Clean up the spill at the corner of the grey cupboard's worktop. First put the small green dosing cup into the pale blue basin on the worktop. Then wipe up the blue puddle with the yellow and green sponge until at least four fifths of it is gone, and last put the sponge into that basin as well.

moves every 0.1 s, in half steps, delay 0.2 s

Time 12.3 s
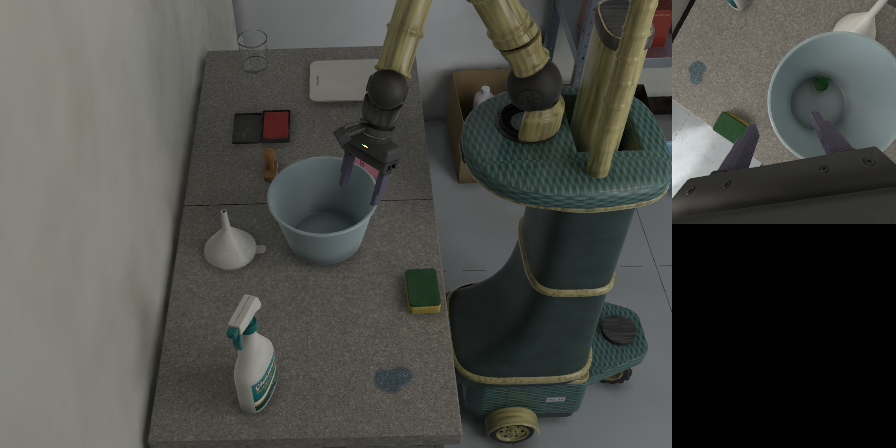C547 R506804544478593471421500561079e547696611

R554512458498464499500e468520513
R552524462497464501500e468518497
R551534464497464501505e467518480
R547546466500464500500
R541556470500464500503
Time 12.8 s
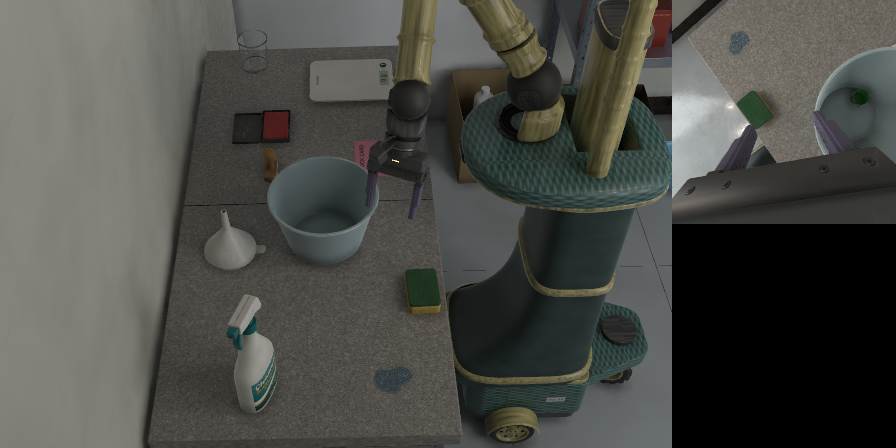C547 R519809535488593465406500534084e540700611

R540564471497464501500
R539566473497466501503
R532556478500474500500
R523546483500482500500
R517540484500484500500
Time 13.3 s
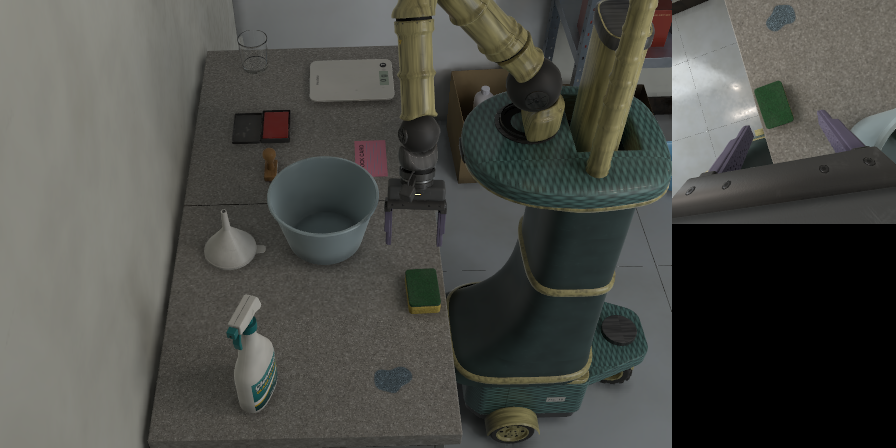C547 R530826527499593462400500502090e533705594

R515540485497486501500
R511542483497490501500
R505540482
R503524486500498500500
R501508494
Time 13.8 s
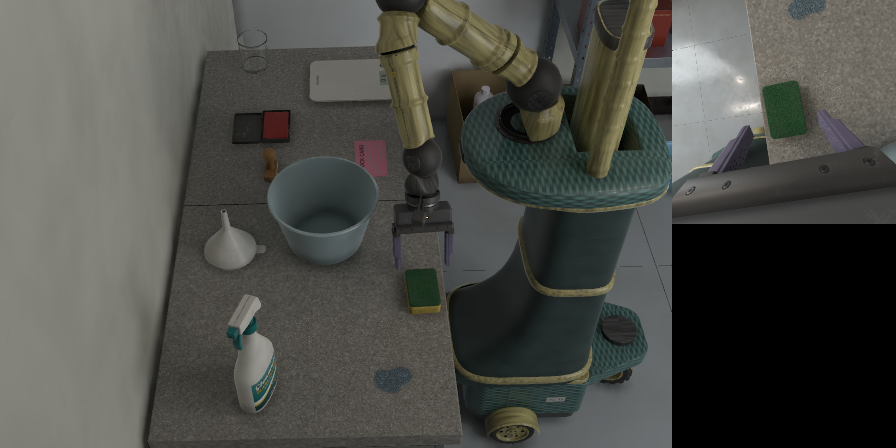C547 R533836523503592461400500493090e519719592

hold
hold
hold
hold
R501514494
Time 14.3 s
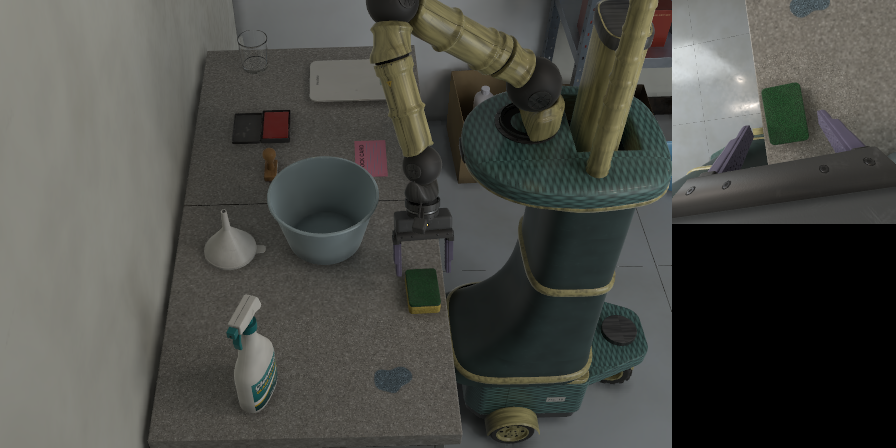C547 R533837523503592461400500493090e518721591

R499530488500504500500
R499538486
R499538486500504500500
R501536485500504500500
R500530487499504502500
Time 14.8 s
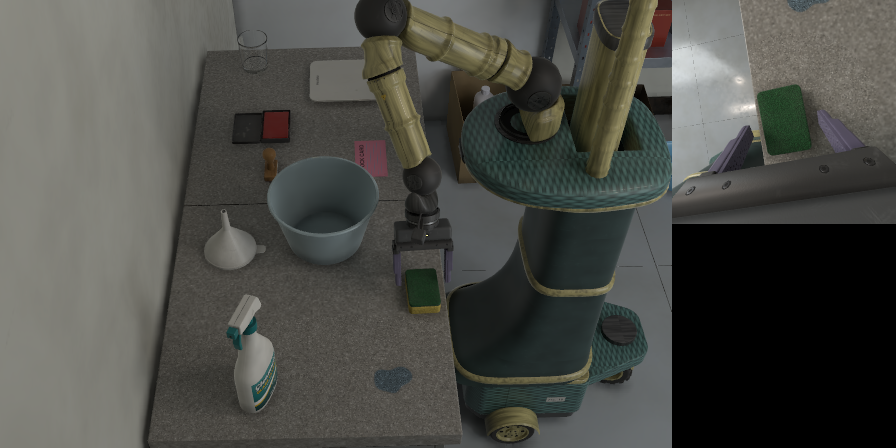C547 R533846519502592461400500496090e511731590

R499516493
R501504498500502500500
hold
hold
R499500502500500500460
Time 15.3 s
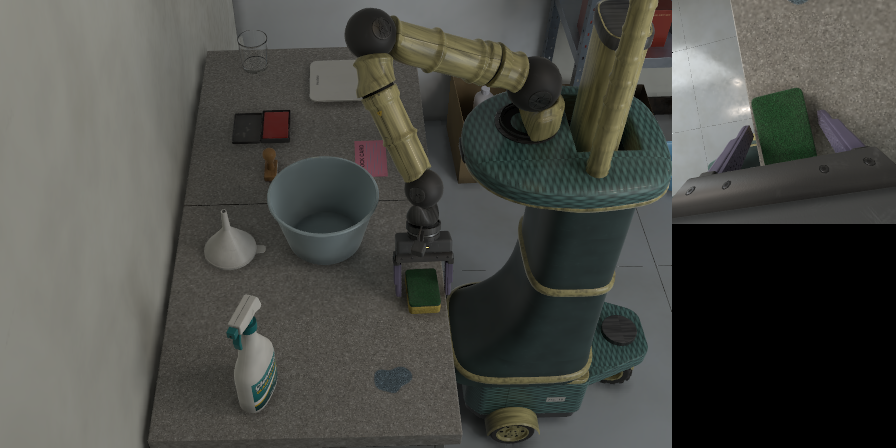C547 R533849518501592461400500497090e508737589

R499500502500500500460
R500500500500500500460
R501500498500500500476
hold
R500500500500500500497
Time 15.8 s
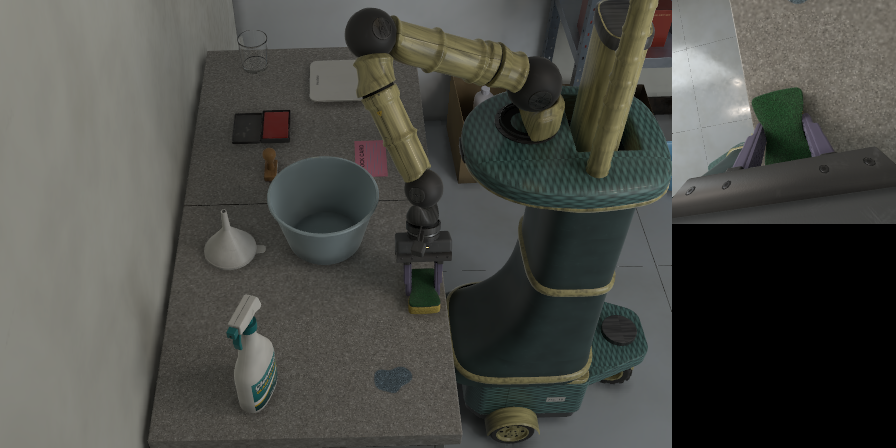C547 R533849518501592461400500498042e508737589

hold
hold
R499498497
R495482484500502500500e512480490
R490464468500506500500e526462477
